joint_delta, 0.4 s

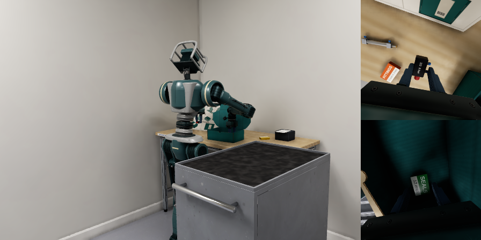R joints 60 22 -78 85 63 -87 -32, 472 -74 47, 0 0 -100, 100 4 0, 55. L joints 79 48 -89 71 -95 81 -152, 545 348 116, 0 0 -100, 9 -100 0, 36. Torso joints 494. Base. Camera -1516 -1424 533, 71 69 -14, 70 -72 -3

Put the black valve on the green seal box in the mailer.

R552514541557549419524500 L500500500500500500500490 B500500500
